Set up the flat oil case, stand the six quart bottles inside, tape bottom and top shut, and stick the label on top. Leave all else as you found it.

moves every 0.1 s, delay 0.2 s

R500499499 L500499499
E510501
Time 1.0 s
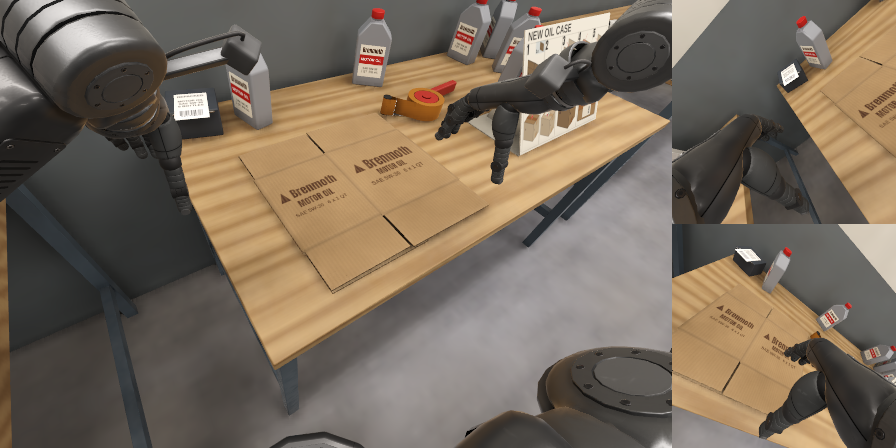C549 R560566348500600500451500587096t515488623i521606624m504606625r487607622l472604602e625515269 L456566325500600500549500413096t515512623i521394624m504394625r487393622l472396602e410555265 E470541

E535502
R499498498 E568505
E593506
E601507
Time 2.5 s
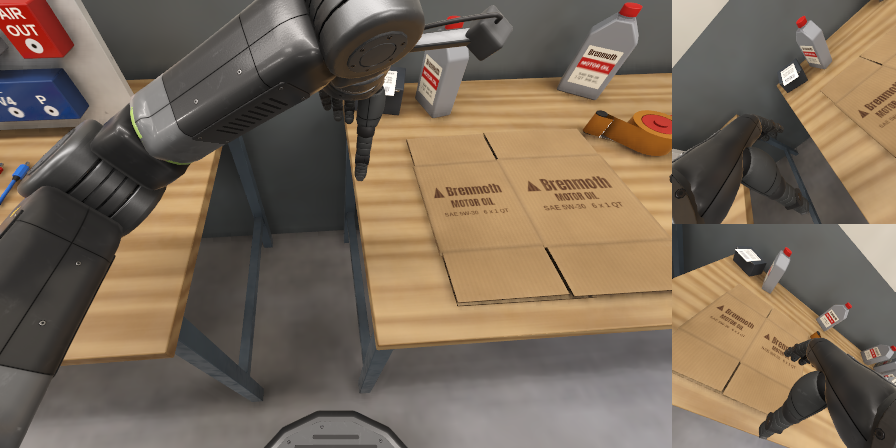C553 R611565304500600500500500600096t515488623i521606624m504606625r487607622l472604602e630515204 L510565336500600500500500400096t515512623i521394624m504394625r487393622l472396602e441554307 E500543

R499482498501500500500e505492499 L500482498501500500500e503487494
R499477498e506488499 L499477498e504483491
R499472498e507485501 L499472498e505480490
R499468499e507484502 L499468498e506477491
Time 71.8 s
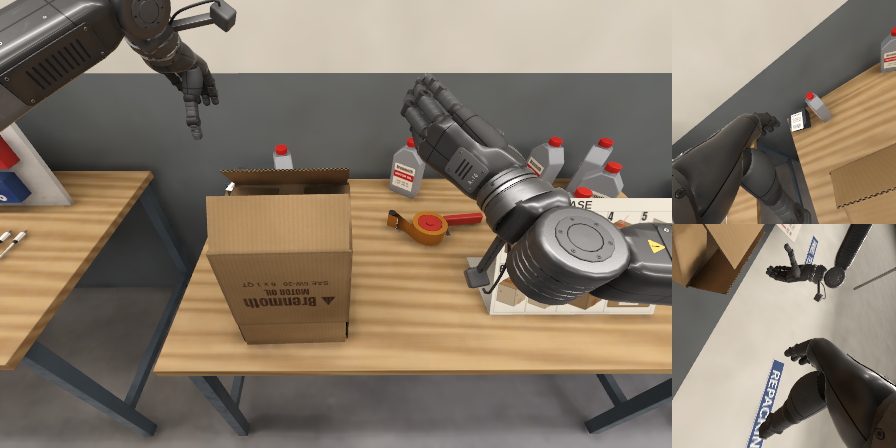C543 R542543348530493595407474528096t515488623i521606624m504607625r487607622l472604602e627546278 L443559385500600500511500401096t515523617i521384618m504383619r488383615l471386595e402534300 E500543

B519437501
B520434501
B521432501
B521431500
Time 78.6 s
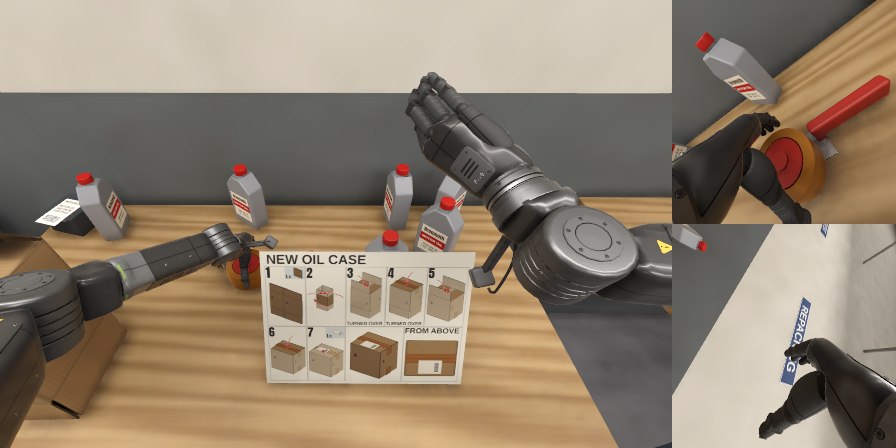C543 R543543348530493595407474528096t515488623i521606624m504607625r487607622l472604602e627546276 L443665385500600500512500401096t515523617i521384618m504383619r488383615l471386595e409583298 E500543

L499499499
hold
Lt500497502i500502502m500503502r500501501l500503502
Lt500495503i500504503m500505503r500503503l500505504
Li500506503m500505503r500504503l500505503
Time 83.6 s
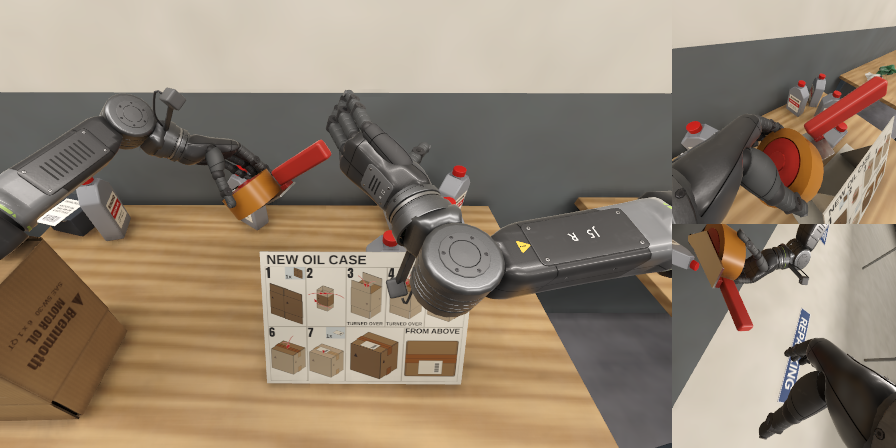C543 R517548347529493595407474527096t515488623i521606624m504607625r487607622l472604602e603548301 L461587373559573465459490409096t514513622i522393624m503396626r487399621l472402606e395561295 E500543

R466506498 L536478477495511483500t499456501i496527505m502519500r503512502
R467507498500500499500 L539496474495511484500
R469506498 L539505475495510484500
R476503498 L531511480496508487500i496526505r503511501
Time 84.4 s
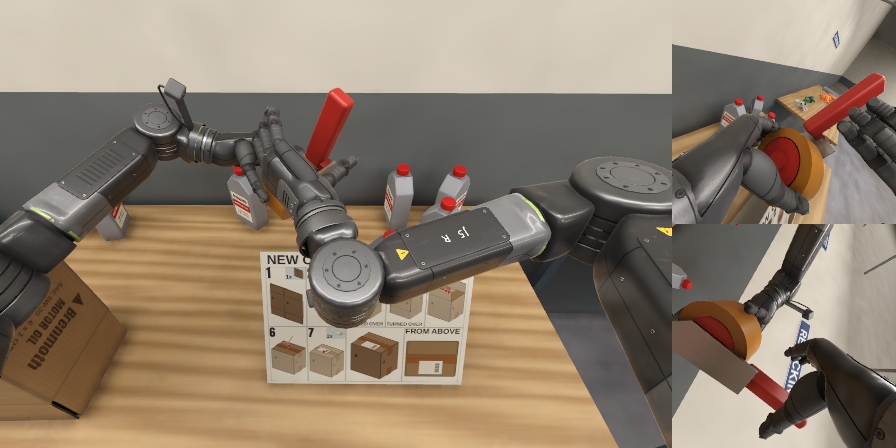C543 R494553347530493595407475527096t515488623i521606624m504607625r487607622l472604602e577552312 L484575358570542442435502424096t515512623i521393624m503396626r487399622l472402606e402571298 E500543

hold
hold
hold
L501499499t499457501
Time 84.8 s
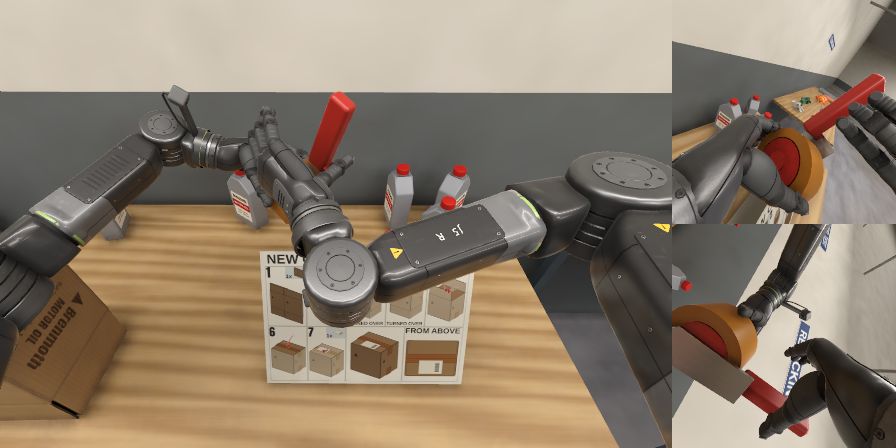C543 R493552347530492595407475527096t515488623i521606624m504607625r487607622l472604602e577551312 L485576357570540441435504424096t515512623i521393624m503396626r487399622l472402606e402572298 E500543

hold
R503499498 L503499498
hold
hold
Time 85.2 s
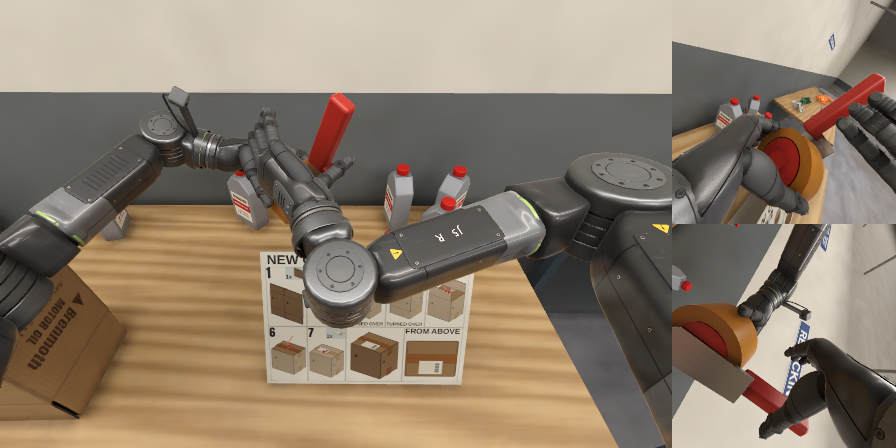C543 R493553347530493595407475527096t515488623i521606624m504607625r487607622l472604602e577552312 L484576357570540441435503424096t515512623i521393624m503396626r487399622l472402606e402572298 E500543

hold
hold
R504498505
R508498512
R514498522501500499500
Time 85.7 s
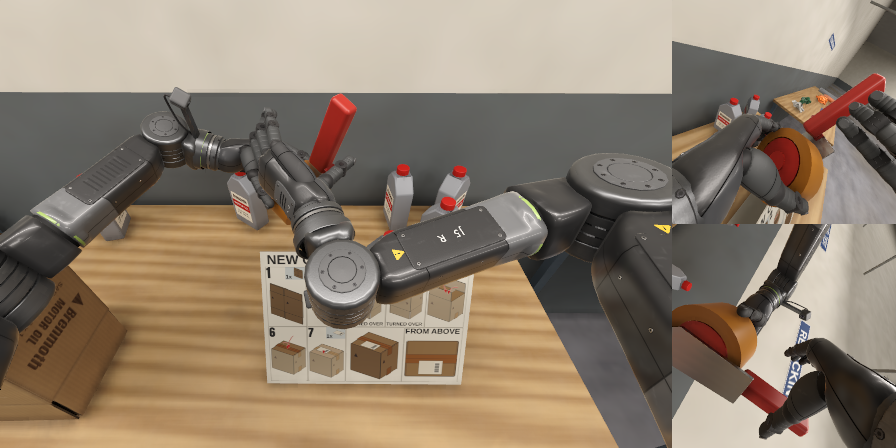C543 R493553347529493595407475527096t515488623i521606624m504607625r487607622l472604602e577552312 L485577357570540441435503424096t514512623i521393624m503396626r487399622l472402606e402572298 E500543

R517498527 Li496525505m503520500r504512502
R519497531
R519497530
R517497527500500500500e516494494
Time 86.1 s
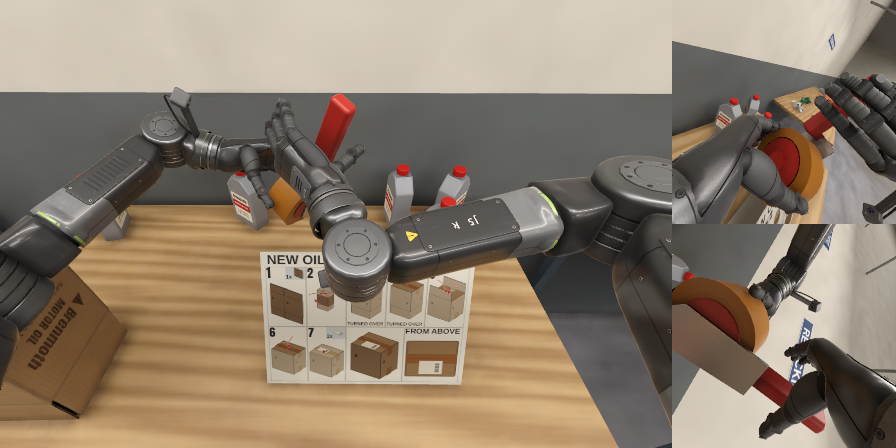C543 R498552356530492595407476527096t515488623i521606624m504607625r487607622l472604602e583551311 L485577357570540441435503424096t514512623i521393624m503396626r487399622l472402606e402572298 E500543

R514498521 Lt499458501r504511501
R510498514
R507498508
R504499503
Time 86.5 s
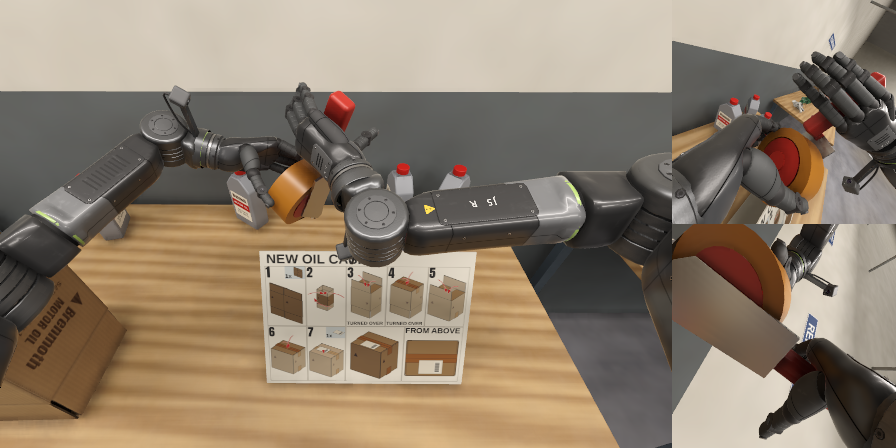C543 R504551366530492595407476527096t515488623i521606624m504607625r487607622l472604602e589549308 L485576357570540441435503424096t514512623i521393624m504396626r487399622l472402606e402572298 E500543

R502499501
hold
hold
hold
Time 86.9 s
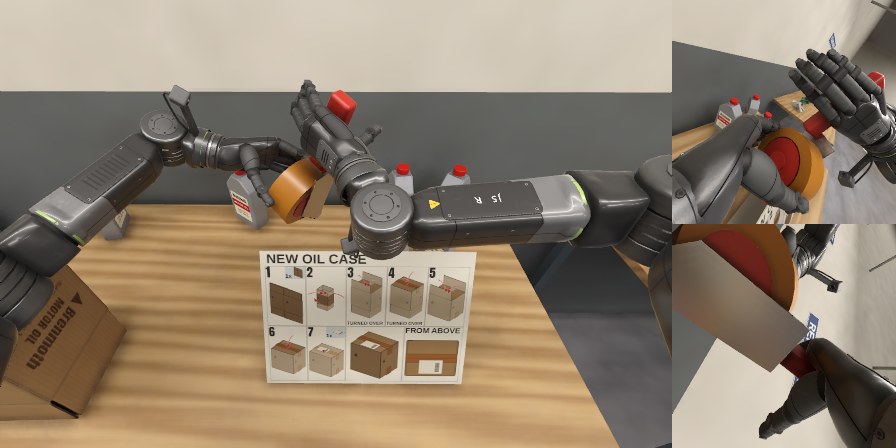C543 R505551368530492595407476527096t515488623i521606624m504607625r487607622l472604602e591549308 L485576357570540441435503424096t516511623i520393624m504396626r487399622l472402606e402572298 E500543

Rt499489496i501499500m500486500r500492501l500489506
Rt499484493i501489503m500481501r500481503l497487506
Ri502481504m499484502r498480503l496483507
Ri503480503m499481498r497480501l497482505
Ri502480501m500481497r499481499l498482503 Lt497459501r504512502
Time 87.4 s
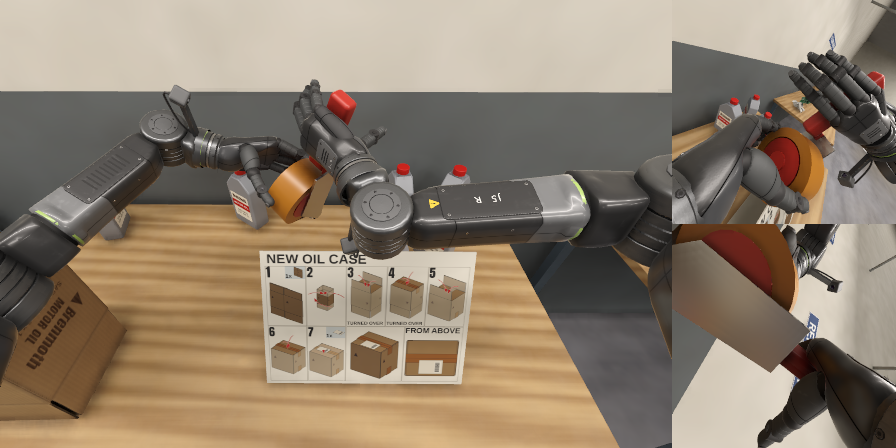C543 R505551368530492595407476527096t514479619i522599626m504591626r487594624l470593608e591549308 L485576357570540441435503424096t516511623i520393624m504396626r487399622l472402606e402572298 E500543

Ri501480500m501482496r501481498l501482502
Ri499481498m501483494r502482496l501482500
Ri498481496m501483493r502482495l503483498 Li496525505r504511501
Ri498482495m501484492r502483493l505484497
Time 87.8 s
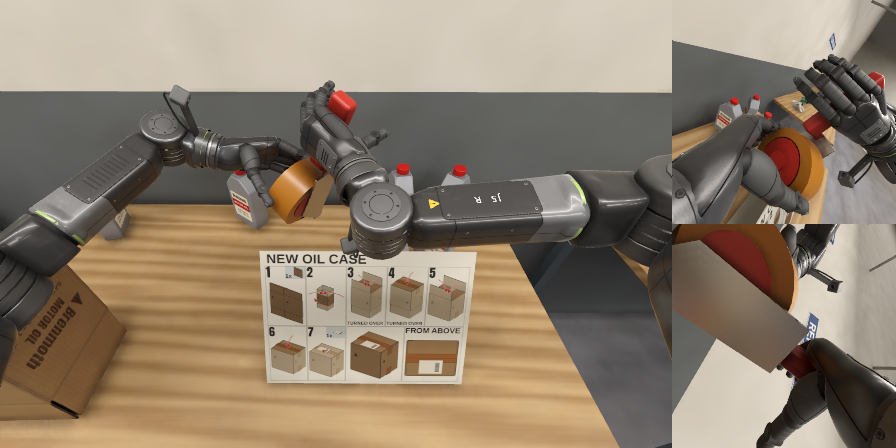C543 R505551368530492595407476527080t514475618i524572628m504569623r486569623l468570612e591549308 L485576357570540441435503424096t515512623i520393624m504396626r487399622l472402606e402572298 E500543

Ri498482493m501485490r502484492l508486496
Ri498483492m500486490r502485491l509487494
Ri497484491m499488489r502486490l508487493
Ri498485490m499489488r502487489l506487492 Lt497459501m502521501
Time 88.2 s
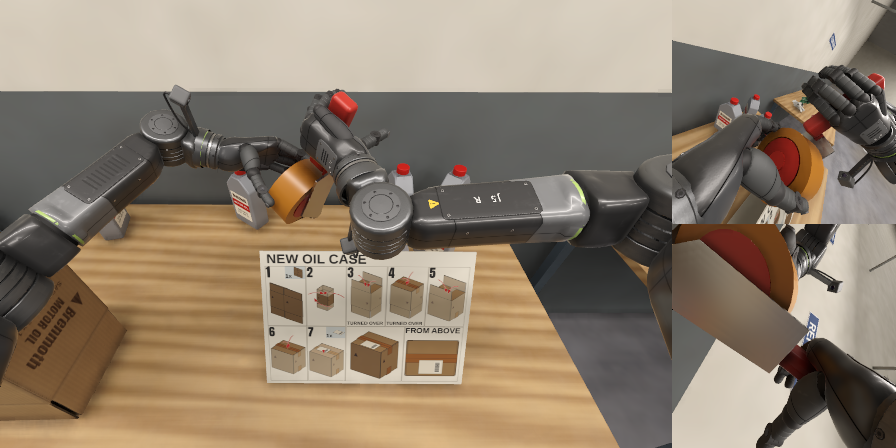C543 R505551368530492595407476527058t514475617i522548621m506548611r488547614l475549609e591549308 L485576357570540441435503424096t515512623i520393624m504396626r487398622l472402606e402572298 E500543

Ri499495495m501490488r501492491l501500498
Rt499496498i500499497m501491487r501489487l503496495
Rt499495496i500501498m501493486r502490487l504495494 Lt497461501m502523500r505513502
Rt499492495i500500497m500496489r501492487l504492492
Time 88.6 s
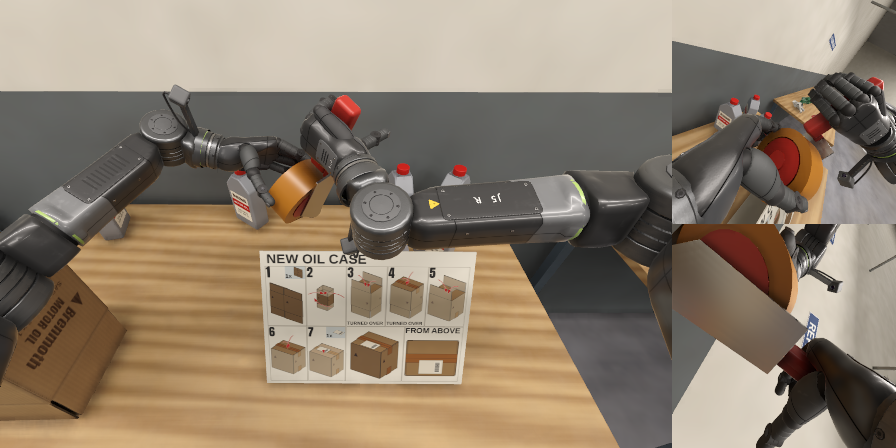C543 R505551368530492595407476527044t514474617i519533611m505533596r490532601l479538601e591549308 L485576357570540441435503424096t514510623i520393624m504395626r487398622l472402606e402572298 E500543

Ri500499496m500499491r501496491l504496494
Rt494497497i500499496m500501494r500499493l503498495
Rt491499497i500498495m500502494r500500494l503499495
Rt491501498i500498495m500502495r500501494l503499495
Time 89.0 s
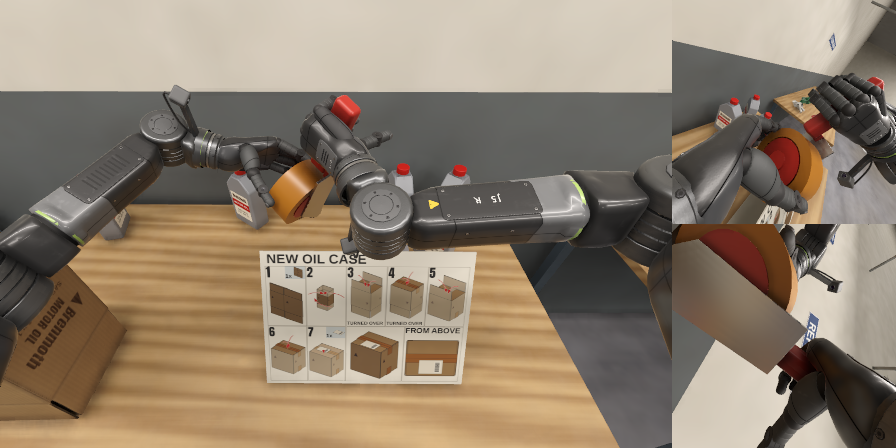C543 R505551368530491595407476527046t513469614i519533607m505528581r492523587l482530593e591549308 L485576357570540441435503424096t514511623i520393624m504395626r487397622l472402606e402572298 E500543

Rt494503500i500498495m500502495r500501494l503499495
Ri500499495m500503495r500501495l503499495
Ri500499495m500503496r499502495l503499495
Ri500499495m500503496r499502495l503499495
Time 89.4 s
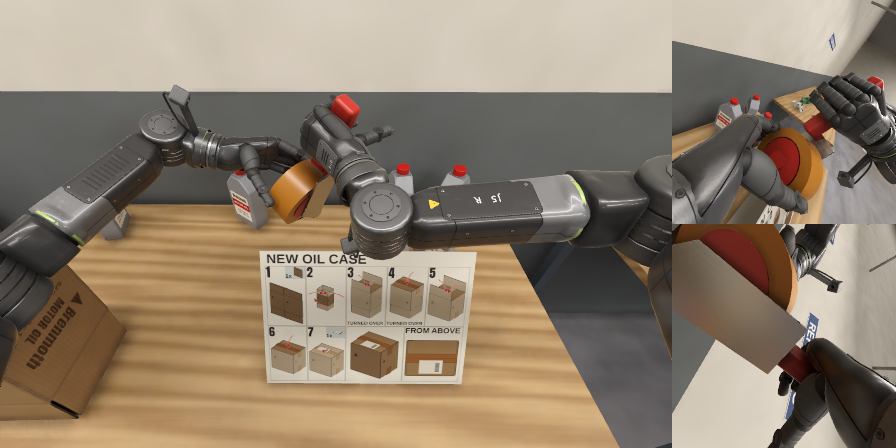C543 R505551368530491595407476527045t503471612i519530600m506531574r492524579l482528587e591549308 L485576357570540441435503424096t514511623i520393624m504395626r487398622l472402606e402572298 E500543

Ri500499495m500503496r499502495l502500495
Ri500501496m500503496r499503497l501504499
Ri500500495m500504496r500503495l502500495
Ri500500495m500504496r500503495l502500494 Lt498461501r505512502
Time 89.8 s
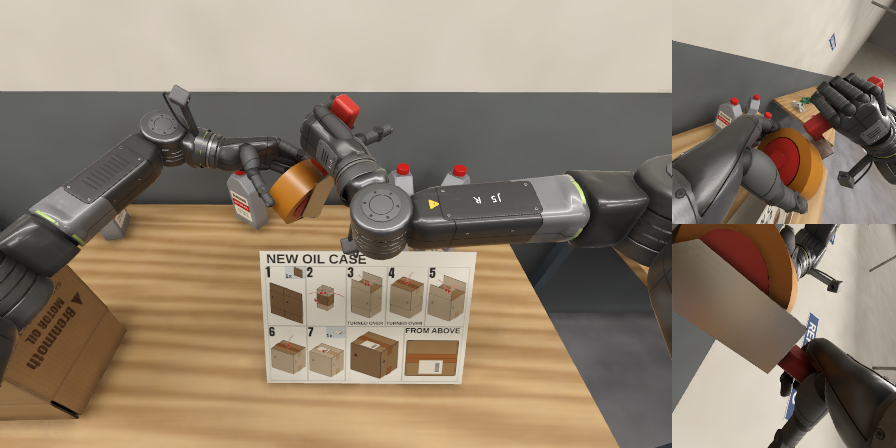C543 R505551368530491595407476527046t502472613i519529593m506535569r492526572l482527581e591549308 L485576357570540441435503424096t514511623i520393624m504395626r487398622l472402606e402572298 E500543

Ri500500494m500504496r500502495l502499493
Rt501500501i500500495r499503496l502500494
Rt504499501i500501495m500503496r499503496l502501495
Rt505499501i500501495m500503495r499503496l502501495
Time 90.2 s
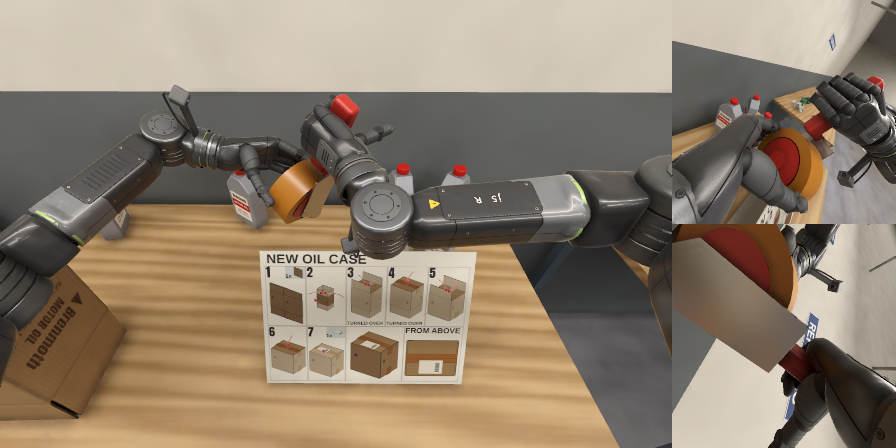C543 R505551368530491595407476527047t502472613i519530586m506538567r492530566l482527574e591549308 L485576357570540441435503424096t514510623i520393624m504395626r487398623l472402606e402572298 E500543

Ri500501495r499504496l501501495
Ri500501495l501502495
Rt501500500i500502495m499503495l501502496
Ri500502495r499503496l501502496
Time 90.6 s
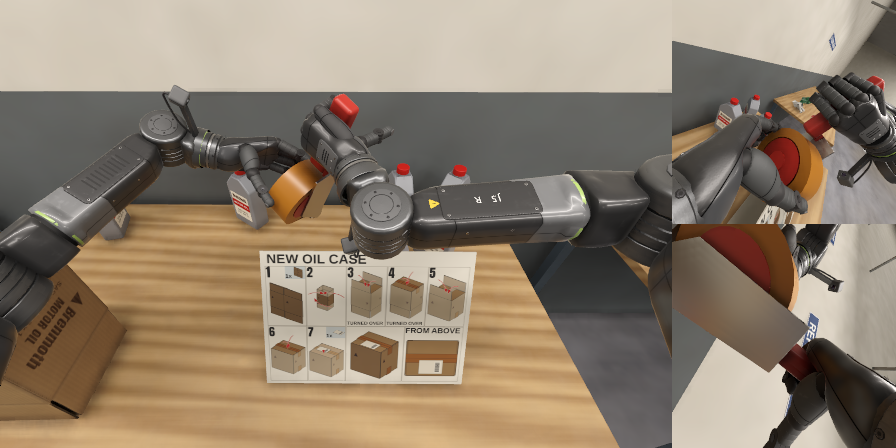C543 R505551368530491595407476527049t507471614i519531580m506538566r491533563l482528568e591549308 L485576357570540441435503424096t514511623i520393624m504395626r487397623l472402606e402572298 E500543

Ri500502496l501502496
Ri500503496m500503495r499503495l501502496
Lt499462501i497525505m501523500
Rt492504501i501503496m501504497r500503496l500503496
Rt493514506i501503496
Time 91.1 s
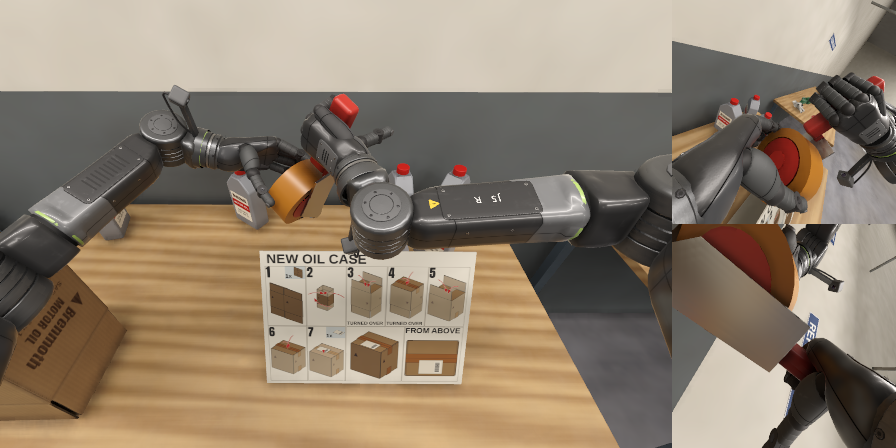C543 R505551368530491595407476527050t508471614i519534573m505538566r490534563l481531563e591549308 L485576357570540441435503424096t514510623i520393624m504395626r487398623l472402606e402572298 E500543

Rt497523509i501502496m501504497r500503495l500503496
Rt502525507i501503495l501502495
Rt505533506m501503496r499503494
Rt506540504i500503496m500503495
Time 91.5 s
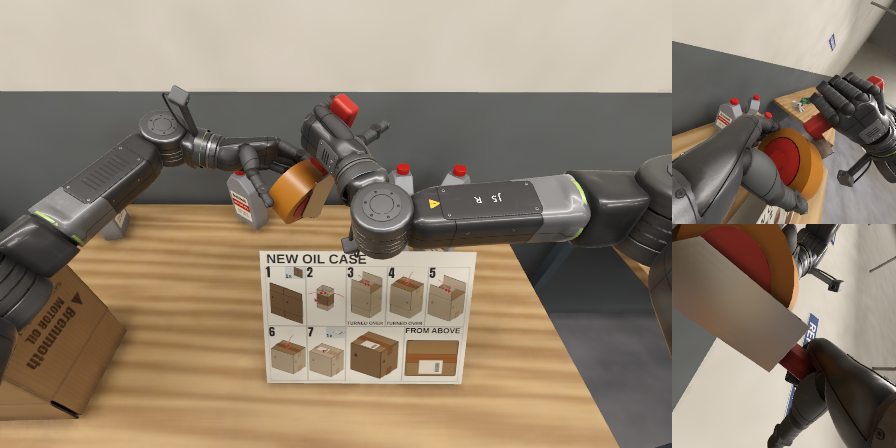C543 R505551368530491595407477527040t502484620i520538568m506539566r491534563l480533561e591549308 L485576357570540441435503424096t514511623i520393624m503395626r487398623l472402606e402572298 E500543

Rt504531502i500503496m499503494
Rt500520501i499503496m498502494r499502494l501502495
Rt498511500m498502494r498502493l501503494
Rt497507500i499503495m498502493
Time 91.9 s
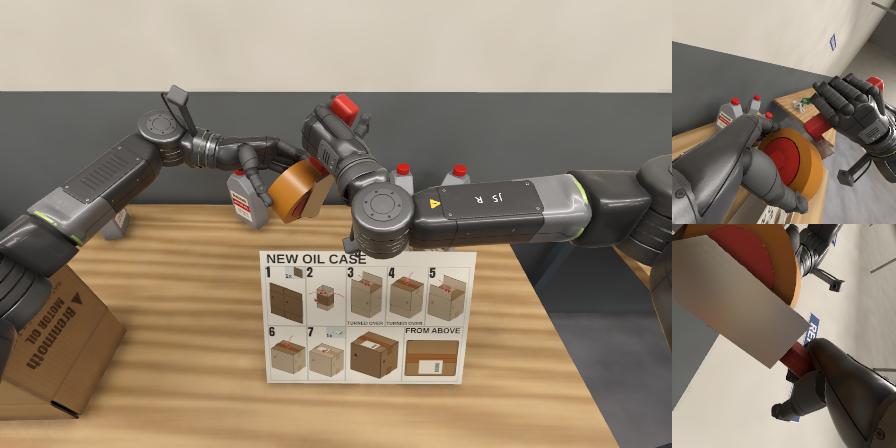C543 R505551368530491595406477527010t507515626i521540566m506540565r491534562l480533561e591549308 L484576357571540442435503424096t514511623i520394624m503396626r487398623l472402606e402572298 E500543

Rt498506500m499502493
Rt499505500i501502494m501502493
hold
L503499498t498475503i498512504m501515502r502506501
Lt500491502i499506502m500506501r501503501l500499500
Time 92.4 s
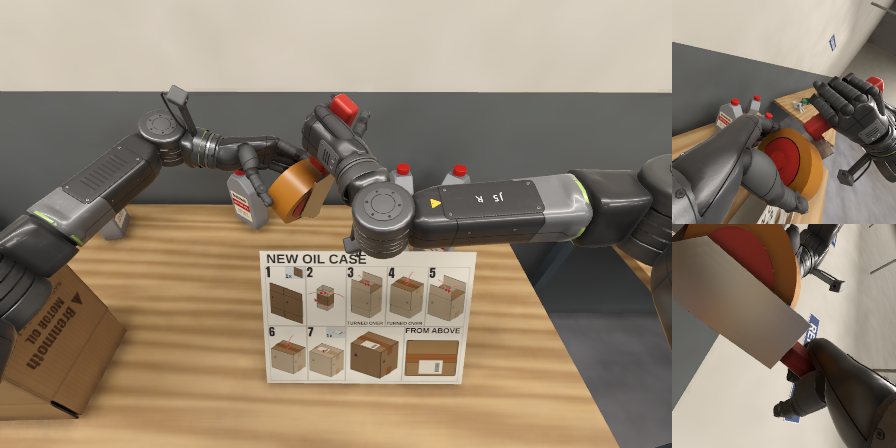C543 R505551368530491595406478527011t503514626i520541565m505540565r490534562l480533560e591549308 L484576357571540442435504424096t514511623i520394624m503396626r487398623l472402606e402572298 E500543

Lt500501500i500499500m500499500r500499500
Lt501501500m500499499r501499500
Li500497498m500498498r501498499l500498499
Lt501499501i500501500m500497498r500497499l500498499
Lt501501500i500495496m500494497r500494497l500495497
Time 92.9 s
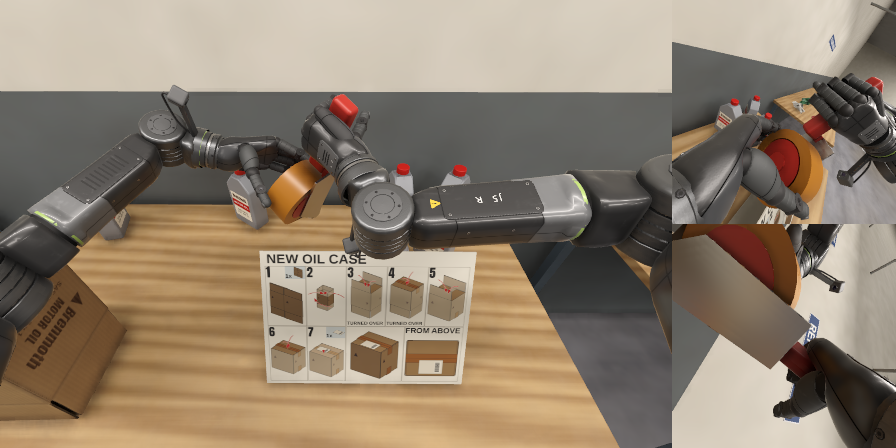C543 R505552368530491595406478527011t503514626i520540565m505540565r490534562l480533560e591549308 L485576357571540442435504424096t514517621i520392623m503395626r487396623l472401605e402572298 E500543

Lt502507496i501488492m501489494r500488493l500487491
Lt502512492i501484488m501488492r501487492l499483487
Lt506516487i501483487m501483487r501482487l498483485
Lt500512489i500492493r500488491
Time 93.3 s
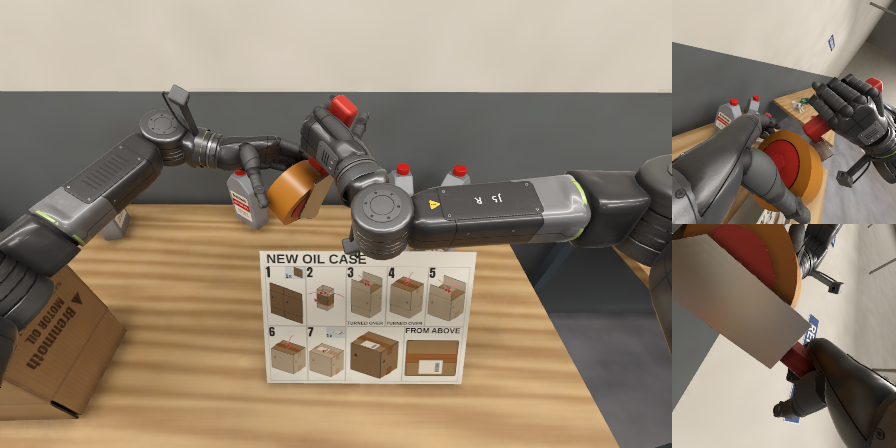C543 R505552368529491595406477526011t503514626i520541565m505540565r490534562l480533560e591549308 L485576357570540441435504424096t515522619i520384618m503385621r487387618l472391599e402572298 E500543

Li500494495m500491493l498493492
Lr500495496
Lt499500499
hold
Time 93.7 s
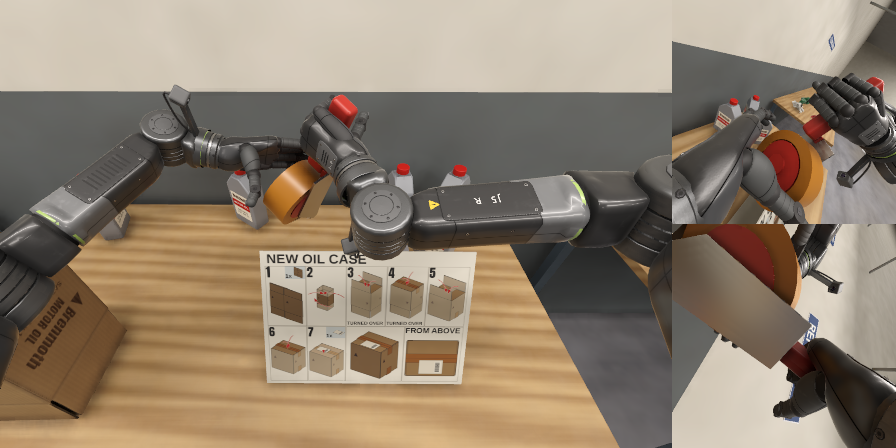C543 R505551368529491595406477527011t503514626i520541565m505540565r490534562l480533560e591549308 L485576357570540441435504424096t516537607i521371608m504370609r487372607l470377585e402572298 E500543

hold
R502498499
R505497500499501501500 L500499499
R515494503497502502500 L495496503
R526489507496504502500 L489492508
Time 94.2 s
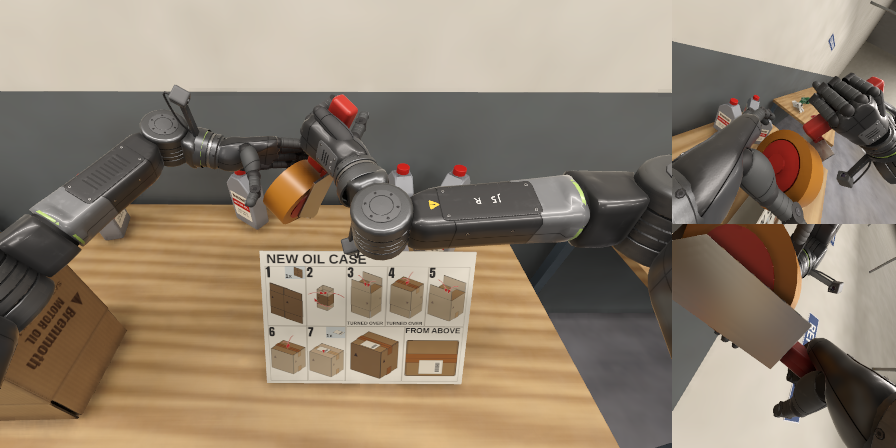C543 R505551368529491595407477527011t503514626i520541565m505540565r490534562l480533560e591549308 L485576357570540441435503424096t515536606i521370607m504370608r488369605l469376584e402572298 E500543

R539485512494506503500 L480485517
R548482515492508504500e528484484 L475481523501499501500
R554481515491508505500e532483480 L483478523504497503500
R555480514491509505500e531484479 L499480518508496505500
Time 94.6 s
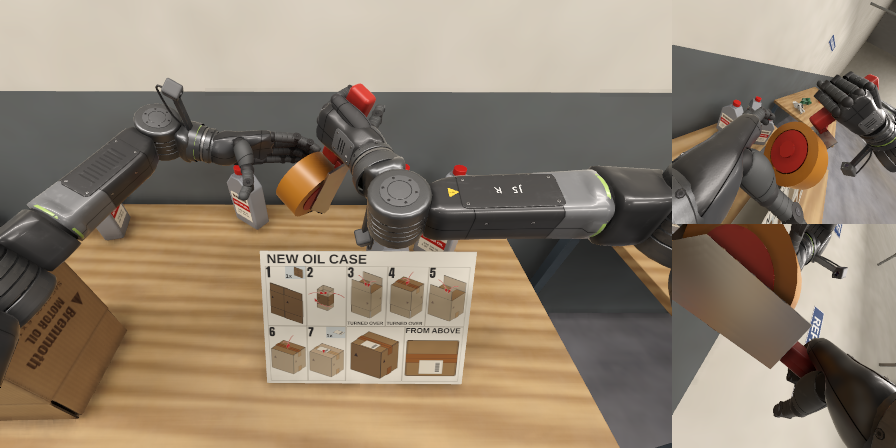C543 R513549371534495594408477532011t503514626i520541565m505540565r490534562l480533560e596548305 L481574361570540441435503424096t515536606i521370607m504370608r488369605l469376584e404570300 E500543

R555481513491509505500e528488479 L519484510511493508500
R555481512492509504500e526486478 L534487504514491509500
R555480511492508504500 L542487500516490510500
R555481510491508504500 L544488499516490511500
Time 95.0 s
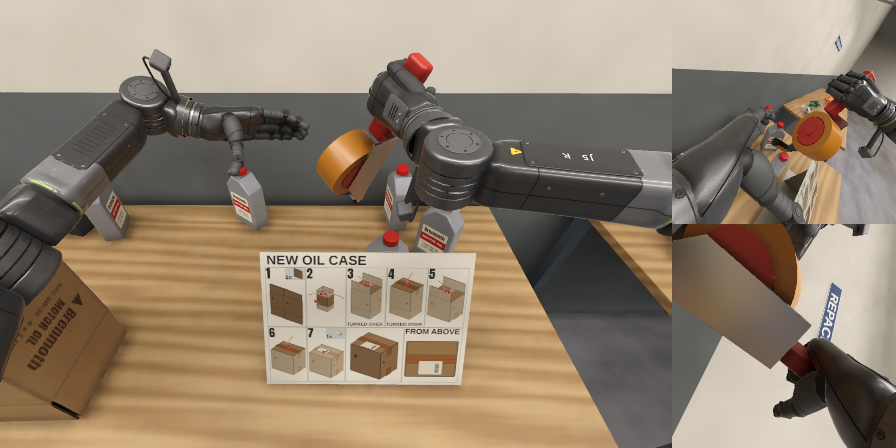C543 R534544377544507589414477545011t503514626i520541565m505540565r490534562l480533560e608543297 L478568369571549448438506421096t515536606i521370607m504370608r488369605l469376584e406564303 E500543

R554480510491509505500 L544487498516490511500e503480504
R554480510492509505500 L545488498516490510500e505475505
R554480509492509505500 L545489497516489510500e509471507
R554481508491508504500 L544489496516489510500
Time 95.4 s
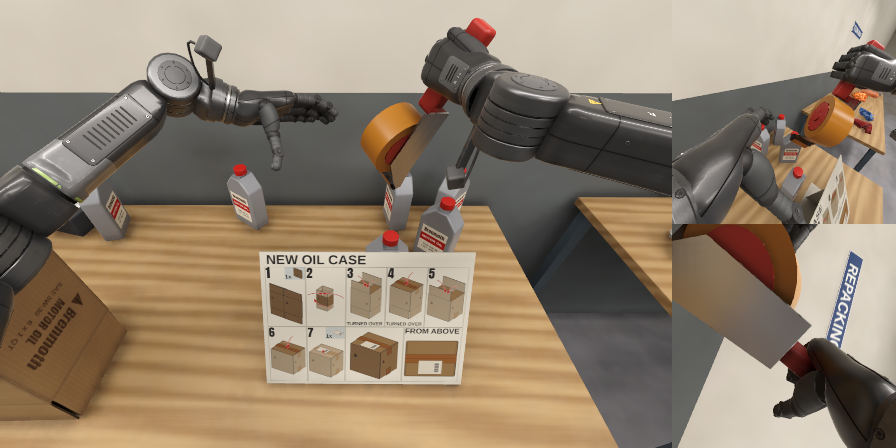C543 R555537381553518583420479556011t503514626i520541565m505540565r490534562l480533560e616538289 L494564370567567469447515416096t515536606i521370607m504370608r488369605l469376584e406558304 E500543

R555479507491508504500 L545488494517490510500
R556480506491509505500e508489486 L545489493517490511500
R556479506492509505500e506489488 L545490493516490511500
R555479506492509505500e503489491 L544489493516489510500
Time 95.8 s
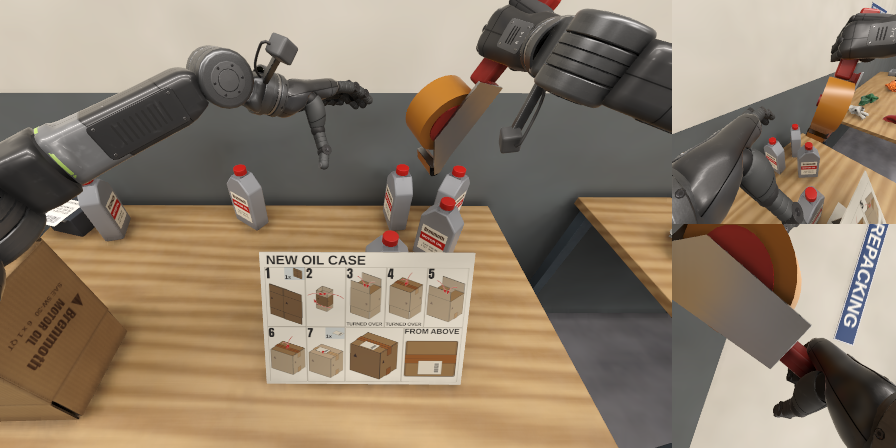C543 R576531385561528574428482567011t503514626i520541565m505540565r490534562l480533560e621535282 L511561370560580494456526414096t515536606i521370607m504370608r488369605l469376584e410547306 E500543

R554479506492509504500e501490494 L543490493516489510500
R553479505491509504500 L543489492517490510500
R552479504491508504500 L543489491517490510500
R552479504492508505500 L543490490516490510500
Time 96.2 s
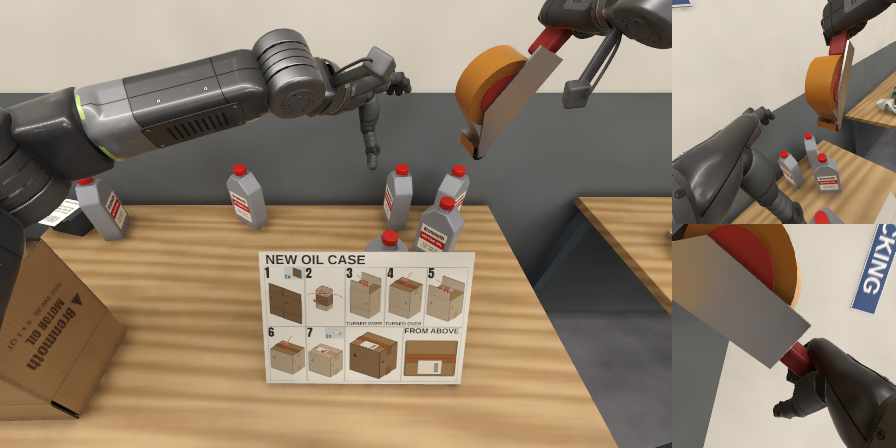C543 R598524387568538563437486577011t503514626i520541565m505540565r490534562l480533560e623530278 L528558369548586518463538416096t515536606i521370607m504370608r488369605l469376584e422536310 E500543

R551479504492508505500 L542490490516490510500
R549479504493508504500 L539490490515490509500e556486498
R539483502494507503500 L530492491512492507500e546488496
R526487501496505503500 L520494494508495505500
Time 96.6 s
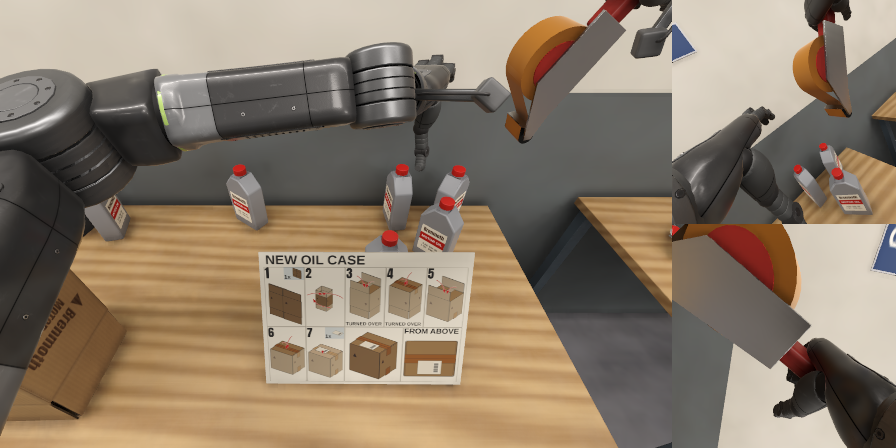C543 R619518389572548550446492584011t503514626i520541565m505540565r490534562l480533560e621527279 L544554367532585542467551421096t515536606i521370607m504370608r488369605l469376584e442531312 E500543

R512491499 L509496497505497503500
hold
hold
hold
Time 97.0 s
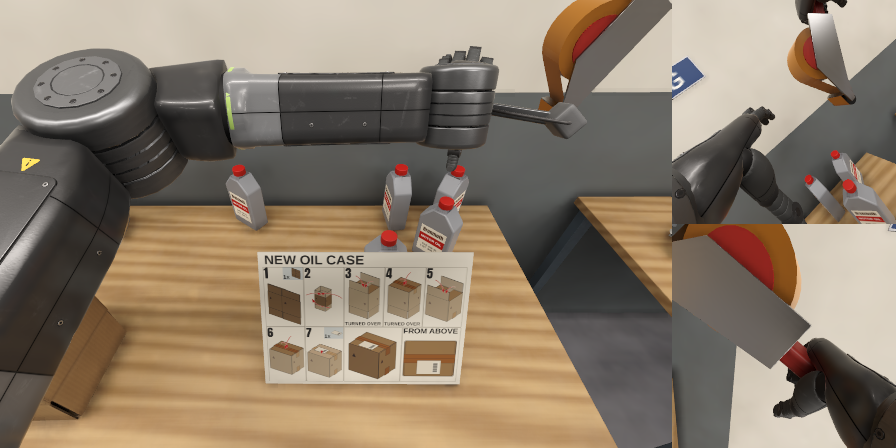C543 R631514390574552542453496588011t503514626i520541565m505540565r490534562l480533560e616523282 L553552365522581554469558425096t515536606i521370607m504370608r488369605l469376584e454527311 E500543

hold
R499498498499500502500
L499499498
L497499498
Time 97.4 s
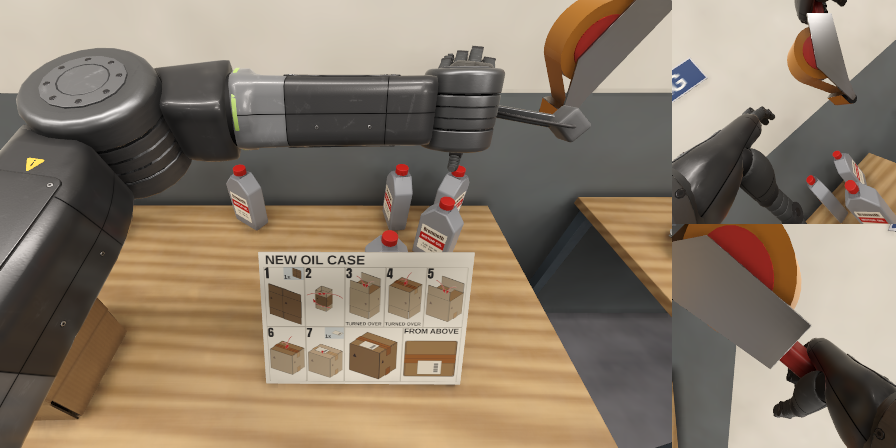C543 R631513390574552542453496588011t503514626i520541565m505540565r490534562l480533560e617523281 L553552365522581555469559425096t515536606i521370607m504370608r488369605l469376584e455527311 E500543

hold
hold
R497497498500500502500 L498498498
hold
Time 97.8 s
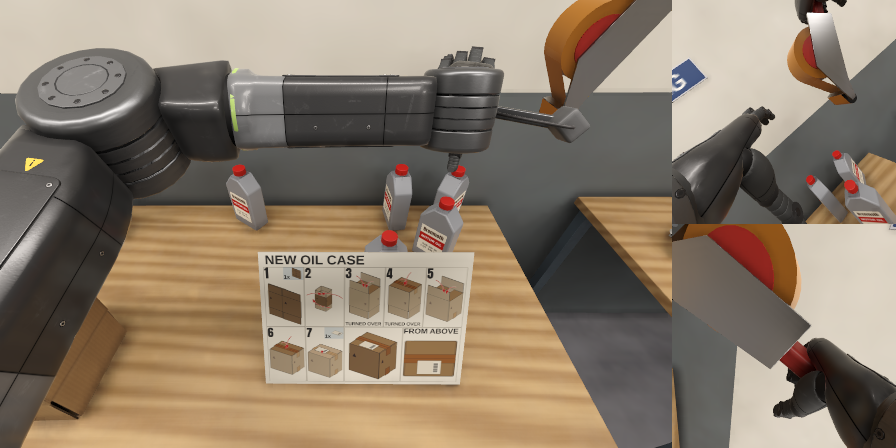C543 R631514390574552542453496588011t503514626i520541565m505540565r490534562l480533560e617523282 L553552365522581555469559425096t515536606i521370607m504370608r488369605l469376584e455527311 E500543

hold
L498499498 B500501500
B499504500
B497509500
B495514500
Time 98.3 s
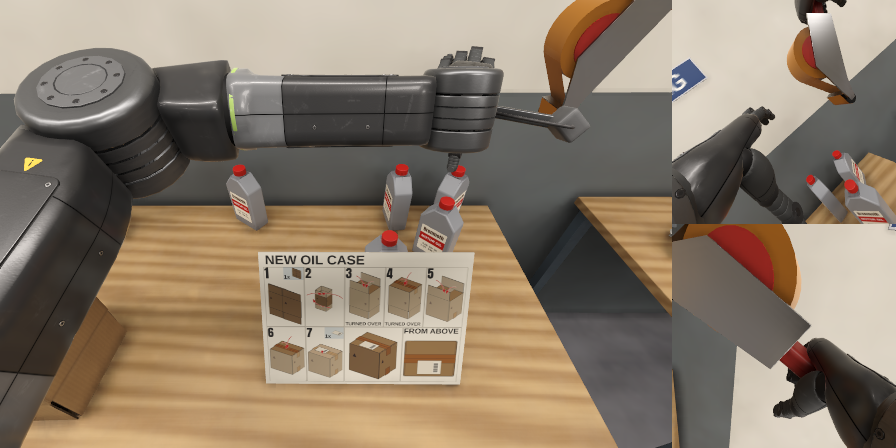C543 R631514390574553542453496588011t503514626i520541565m505540565r490534562l480533560e617523282 L553552365522581555469559425096t515536606i521370607m504370608r488369605l469376584e454527311 E500543

B494520500
B492526500
B491531501
B489535501
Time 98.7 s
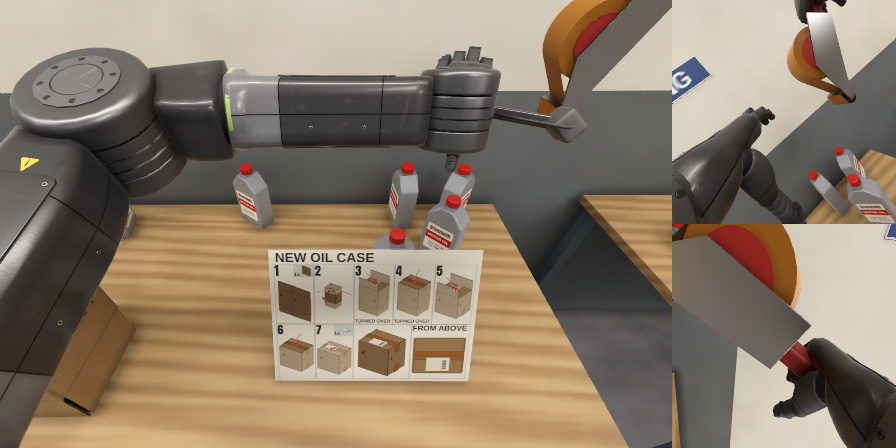C543 R631514390574553542452496588011t503514626i520541565m505540565r490534562l480533560e617523282 L552552365521581555469559425096t515536606i521370607m504370608r488369605l469376584e454527311 E500543

B488540500
B486545500
B485549501
B483553501
